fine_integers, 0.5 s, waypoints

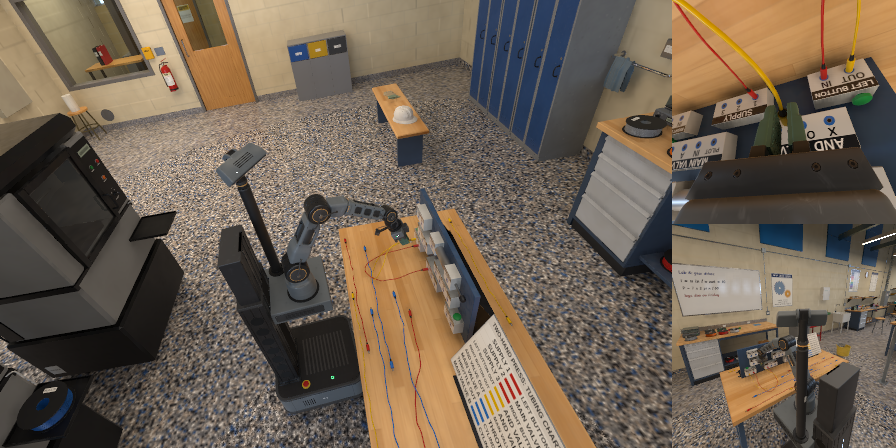R 589 42 175, 38 -10 -92, 26 97 0, 12. Base. Camera 216 -1064 1327, 4 76 -65, 97 -19 -15
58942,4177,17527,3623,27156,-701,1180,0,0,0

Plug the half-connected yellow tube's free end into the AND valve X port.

63263,8710,16157,1297,27313,-199,0,7,0,4
